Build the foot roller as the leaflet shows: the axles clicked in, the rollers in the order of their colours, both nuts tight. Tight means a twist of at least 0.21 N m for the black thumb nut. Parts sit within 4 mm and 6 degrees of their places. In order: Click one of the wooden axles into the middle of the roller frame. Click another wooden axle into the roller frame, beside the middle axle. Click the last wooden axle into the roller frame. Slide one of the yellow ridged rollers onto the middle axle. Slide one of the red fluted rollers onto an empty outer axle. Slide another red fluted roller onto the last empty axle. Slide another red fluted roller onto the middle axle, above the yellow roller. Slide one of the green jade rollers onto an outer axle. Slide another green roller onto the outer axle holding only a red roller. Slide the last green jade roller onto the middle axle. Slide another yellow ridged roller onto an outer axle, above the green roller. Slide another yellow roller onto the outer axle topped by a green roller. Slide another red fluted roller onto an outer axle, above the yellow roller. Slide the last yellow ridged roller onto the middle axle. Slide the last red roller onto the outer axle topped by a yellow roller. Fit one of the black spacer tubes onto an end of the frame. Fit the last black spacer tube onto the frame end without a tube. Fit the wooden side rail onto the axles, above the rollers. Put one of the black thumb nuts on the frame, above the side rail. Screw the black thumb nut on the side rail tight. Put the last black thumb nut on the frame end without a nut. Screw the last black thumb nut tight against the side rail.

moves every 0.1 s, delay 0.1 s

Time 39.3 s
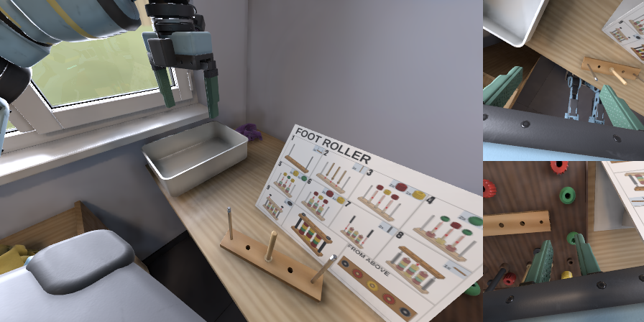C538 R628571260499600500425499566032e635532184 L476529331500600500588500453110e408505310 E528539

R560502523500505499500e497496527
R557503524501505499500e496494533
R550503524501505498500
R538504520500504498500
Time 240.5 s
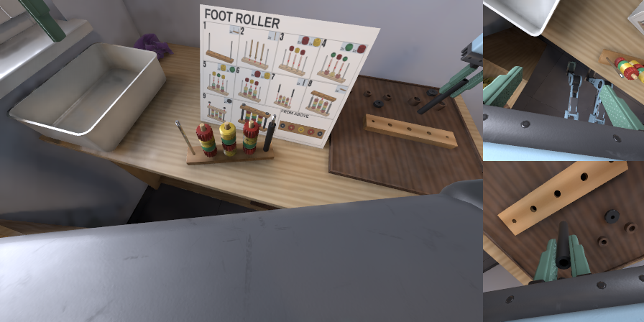C562 R648575344500600500417500555017e640529267 L421528314501600492599500511110e381504260 E494563

B499513498
B499508499
hold
hold
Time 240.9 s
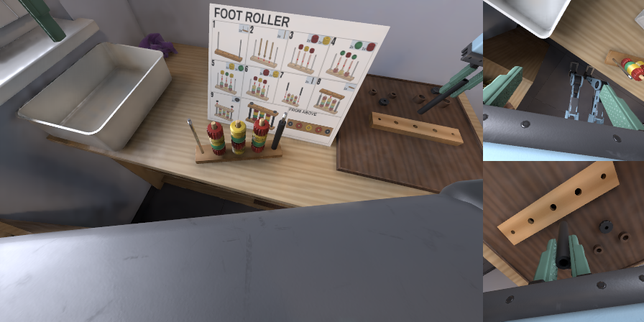C562 R648575343500600500417500555017e640529267 L421528314501600492599500511110e381504260 E494563

R500500500
hold
hold
hold
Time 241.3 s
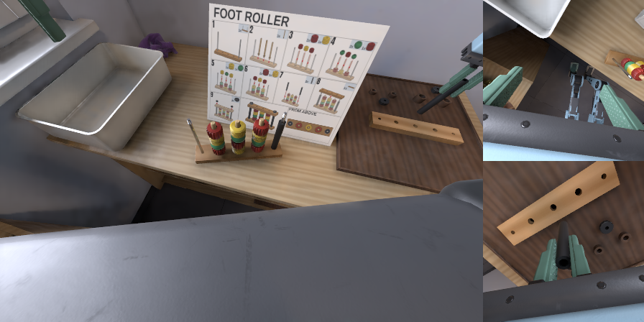C562 R648575344500600500417500555017e639529267 L421528314501600492599500511110e381504260 E494563

hold
R500492500
R500483500
R497473499
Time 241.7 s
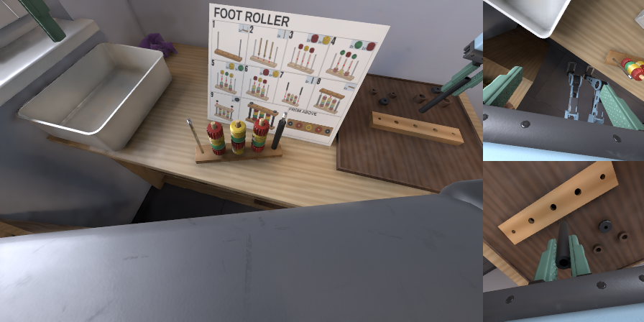C562 R648573344500600500417500555017e639529267 L421528314501600492599500511110e381504260 E494563

R491467498500499500500
R476466495500497500500
R460468493500495500500
R448473490499494500500
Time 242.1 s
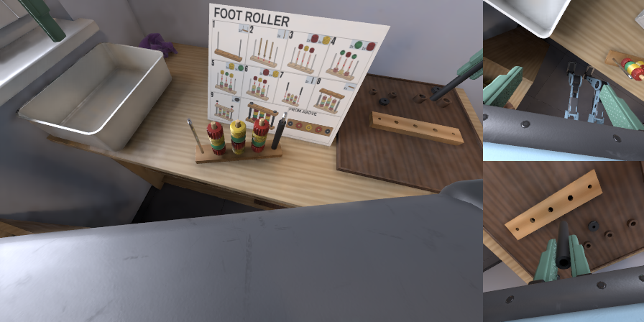C562 R641559342500600501415500553017e639525268 L421528314501600492599500511110e381504260 E494563

R442478489499494500500
R440483488499494500500e496493505
R438485488499493501500e494493508
R437487488499493501500e491493512
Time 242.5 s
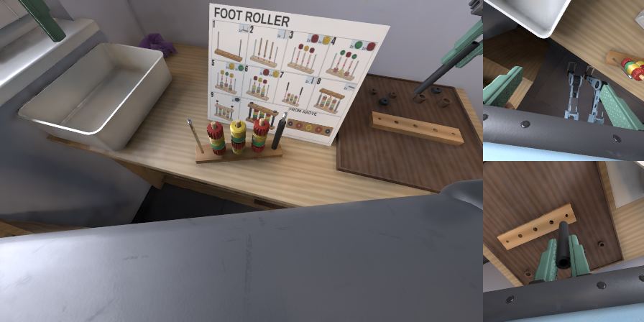C562 R616550338501600500411501545016e638523268 L421528314501600492599500511110e381504260 E494563

R437489488499493501500e489492514
R437491489499493501500e486488516
R436491489500493501500e482484519
R438492488500493500500e479485521
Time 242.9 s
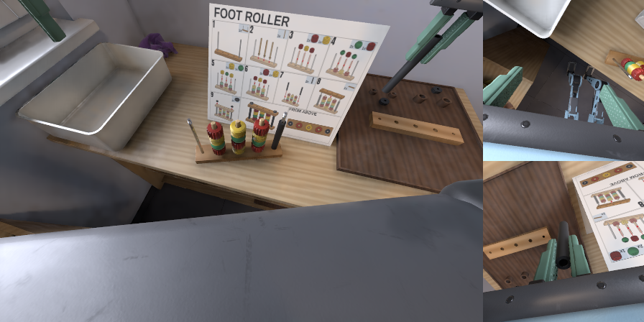C562 R589545333500600500406500535016e633519274 L421528314501600492599500511110e381504260 E494563

R437492488500493500500e475488524
R437493489499493501500e472481522
R437494489499493501500e470478520
R437494488500493500500e465481522
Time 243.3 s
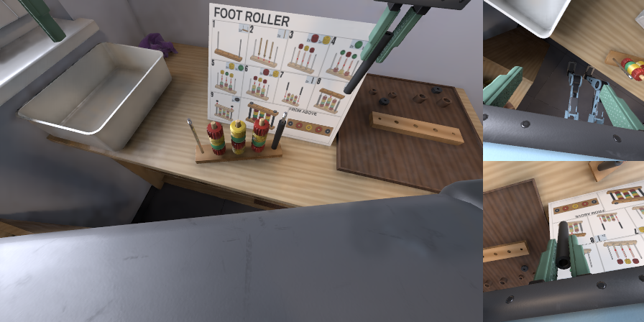C562 R562542328500600500403500525016e623512283 L421528314501600492599500511110e381504260 E494563

R437495489500493500500e461486523
R438495490500493501500e458488522
R439496489500493501500e455489520
R438497488500493500500e452489517
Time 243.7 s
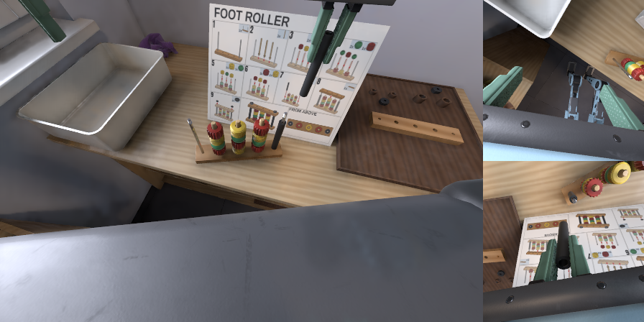C562 R534539323500600500401500514016e606505293 L421528314501600492599500511110e381504260 E494563

R438497489500494500500e448490515
R437497489500493501500e446492512
R438498490500493501500e445493508
R438499489500493500500e442494504
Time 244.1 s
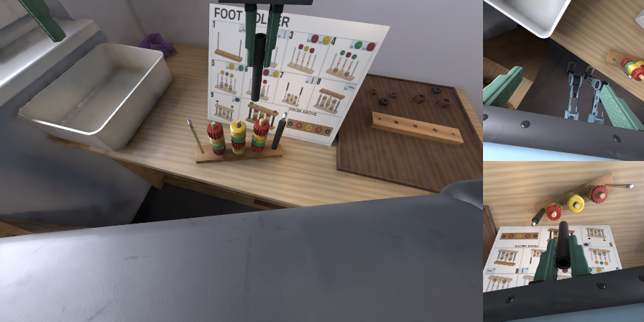C562 R507538318500600500400500504016e583500299 L421528314501600492599500511110e381504260 E494563

R438500489500493500500e442496500
R442502490500494501500
R449503492501494501500
R465506494501496501500
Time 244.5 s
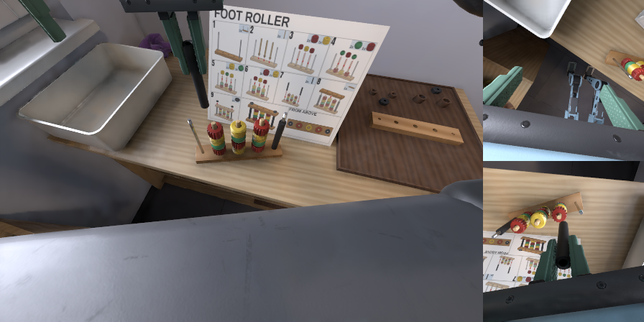C562 R481539313501600499400501495016e558499300 L421528314501600492599500511110e381504260 E494563

R481507497
R493506500500499501500
R498503500
R500501500500500500500
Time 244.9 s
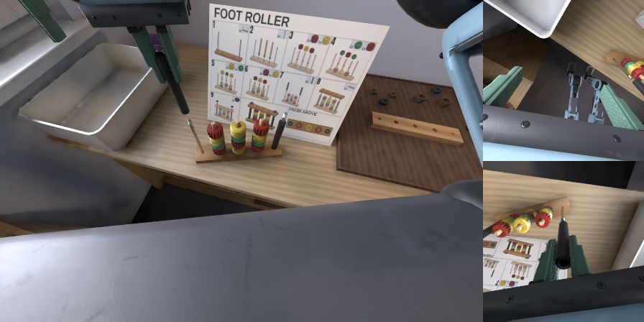C562 R473541312500600500400500491016e548500299 L421528314501600492599500511110e381504260 E494563

hold
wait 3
R501500500
hold
hold
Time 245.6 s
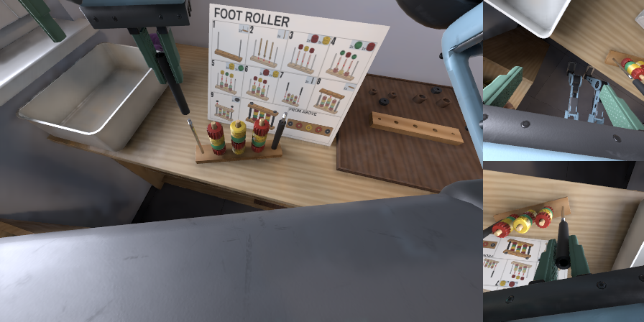C562 R473541312500600500400500491016e548500299 L421528314501600492599500511110e381504260 E494563

hold
R501506499
R502512498499500500500
R501514499
R500514500
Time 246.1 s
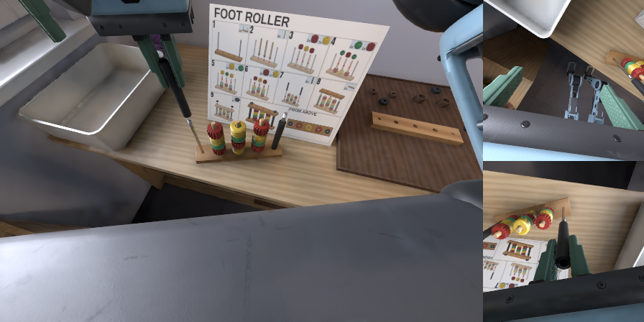C562 R474544311500600499400500491016e549502299 L421528314501600492599500511110e381504260 E494563

R500519500
R501522499
R501515499
hold
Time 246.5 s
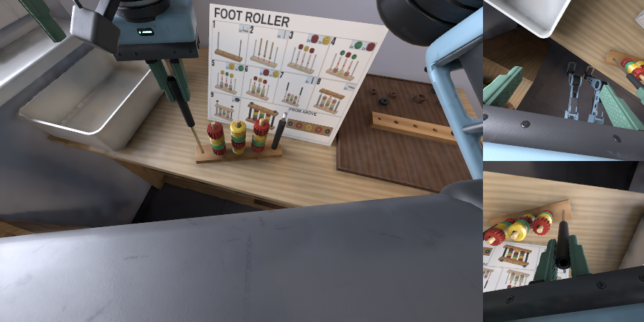C562 R474552311500600499400500491016e550506301 L421528314501600492599500511110e381504260 E494563

R500500500
hold
R500502500
R501513500
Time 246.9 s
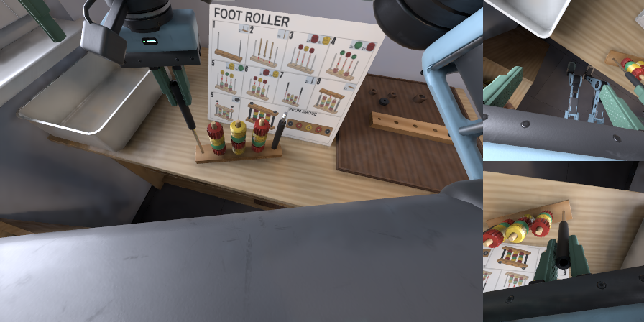C562 R474553311500600499400500491016e550506301 L421528314501600492599500511110e381504260 E494563

R501527500
R501540500499500500500e503516505
R501548500
R501551500
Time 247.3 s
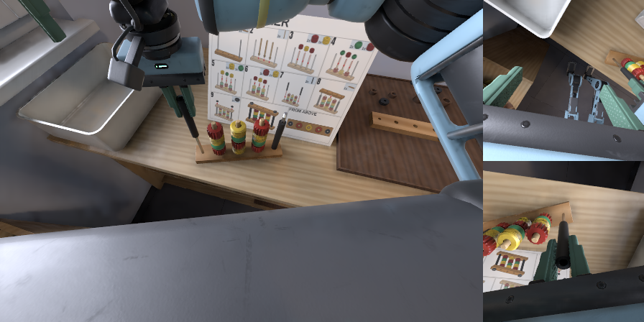C562 R474563311499600499400499491016e551511303 L421528314501600492599500511110e381504260 E494563

R501546499
R501532500
R501516500
R501506500
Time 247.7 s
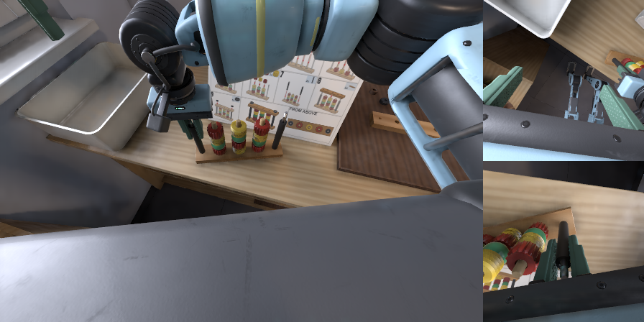C562 R474582311500600499400500491016e551520305 L421527314501600492599500511110e381503260 E494563

hold
hold
R500500500500500500500
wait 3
R500500500500500500511
hold
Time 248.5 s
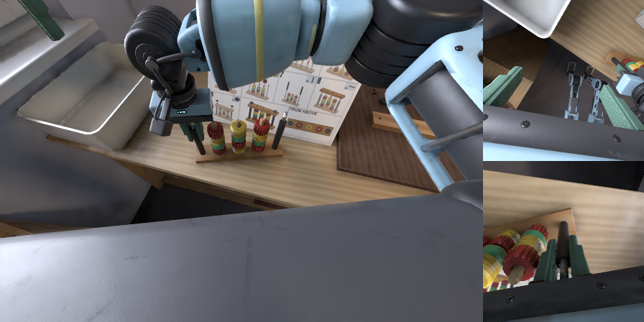C562 R474583311500600499400500491016e551520305 L421527314501600492599500511110e381503260 E494563

hold
hold
R500497500
R500490500
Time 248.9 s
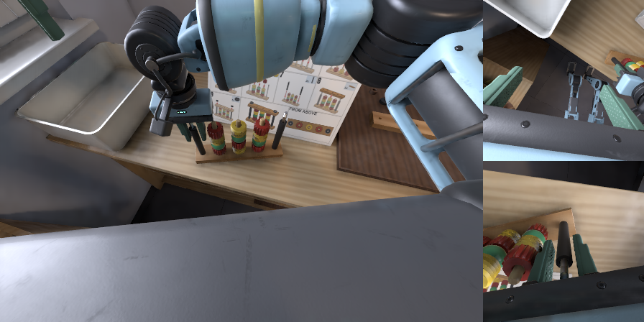C562 R474583311500600499400500491027e551520305 L421527314501600492599500511110e381503260 E494563

R501478501
R501462501
R503451500500501500500
R508448498499503500500
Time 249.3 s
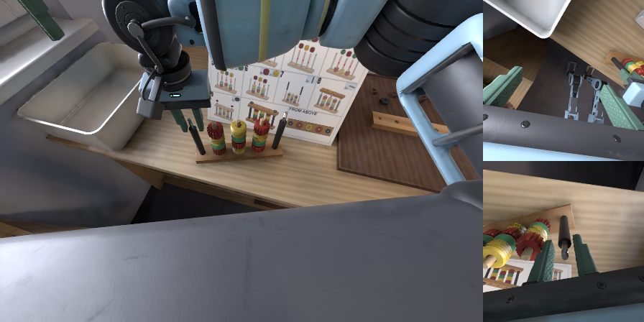C562 R474571311499600499400499491027e551516304 L421527314501600492599500511110e381503260 E494563

R518454497499506500500
R532466497500510500500e530477497
R545479496500514499500
R556493496500517499500
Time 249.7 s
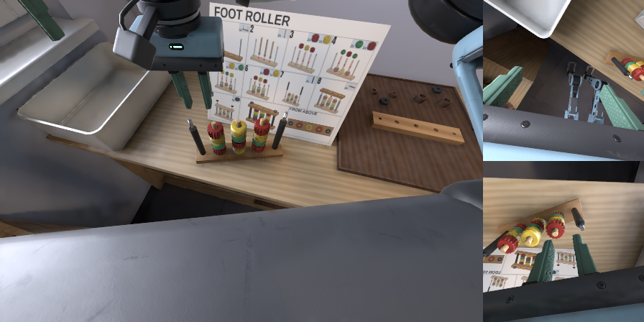C562 R485553310499600499400499503027e560505303 L421527314501600492599500511110e381504260 E494563

R562502496500519500540
R565508497500520500540
R565511498499521499540e563504486
R564513499499521499500
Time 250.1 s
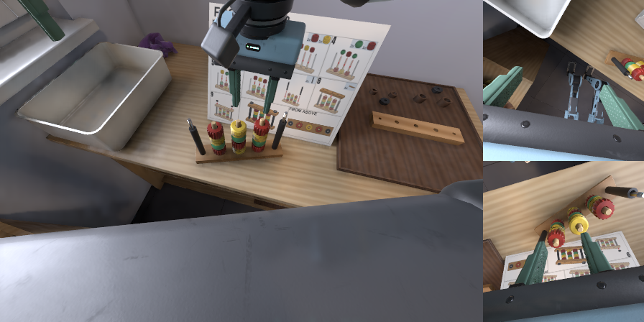C562 R511554309499600500405499531056e585505301 L421527314501600492599500511110e381504260 E494563

R564512500500521499500
R563512501500520499500
R563513503499520500500e555513468
R563513505499520500500
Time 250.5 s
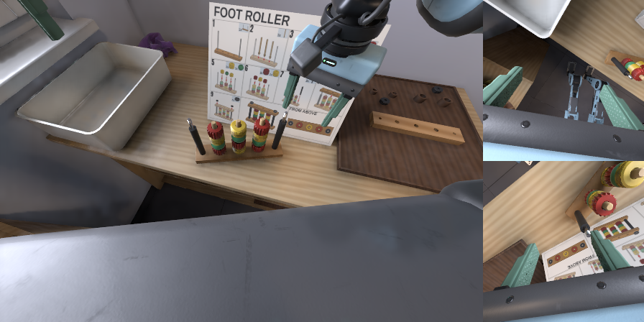C562 R539559309499600500419499559074e611509291 L421527314501600492599500511110e381503260 E494563

R563512506500520499500
R562513507500520499500
R562513509500521499500
R562513510500521499500e529515462
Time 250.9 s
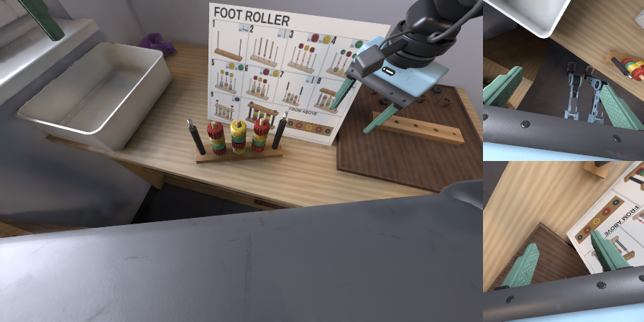C562 R567565312499600500441499581074e632517276 L421527314501600492599500511110e381504260 E494563

R561513512500520500500e524514464
R560513513500520500500e519515468
R561515515500520499500e514512473
R561515516500520499500
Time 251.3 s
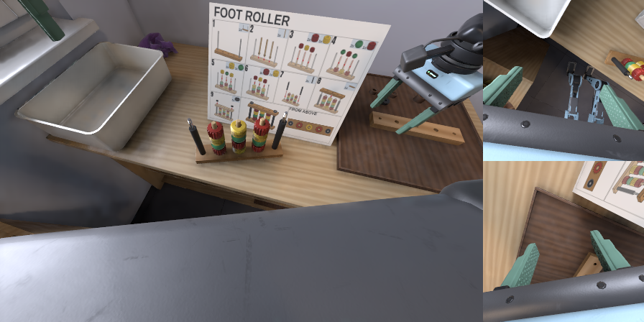C562 R594571317499600500468500595074e643524260 L421527314501600492599500511110e381503260 E494563

R560515517500520499500
R560517518500520499500
R559518520501519499500
R557519521501519500500
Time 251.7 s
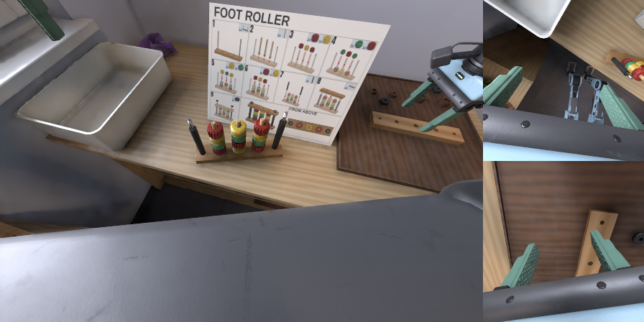C562 R620578324500600499498501600074e646528252 L421527314501600492599500511110e381503260 E494563

R554521520500518500500
R549524520500516499500
R539525517501513499500
R522521511501508499500
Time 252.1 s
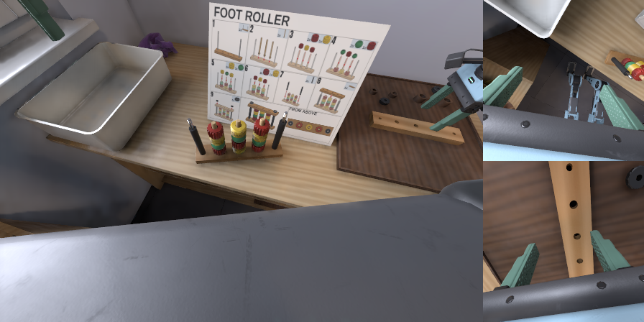C562 R643588332499600499524501597074e646530255 L421527314501600492599500511110e381503260 E494563

R509515506
hold
R499502502501500500500
hold
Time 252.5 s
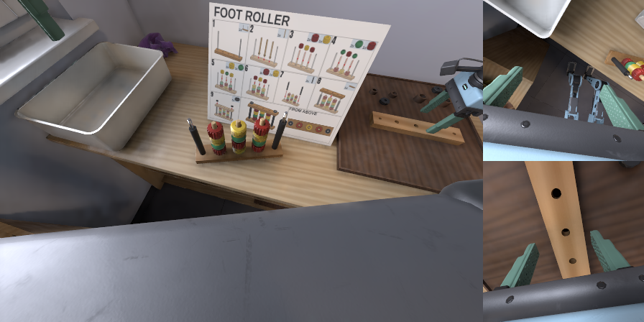C562 R647593334500600500528500596074e645531257 L421527314501600492599500511110e381503260 E494563

hold
hold
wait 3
R499508501e500497503
R499516503
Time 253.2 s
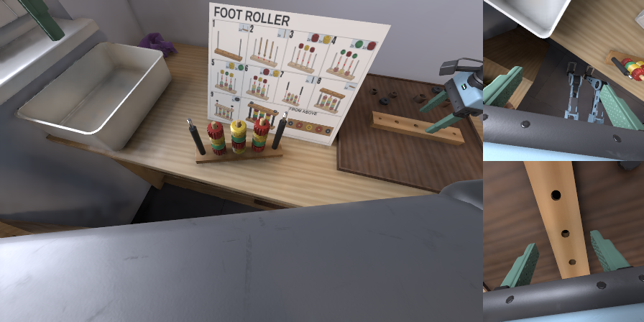C562 R647594334500600500528500596074e645531257 L421527314501600492599500511110e381503260 E494563

R500520503500501500500
R500522501
R501517500
R500509500500500500474
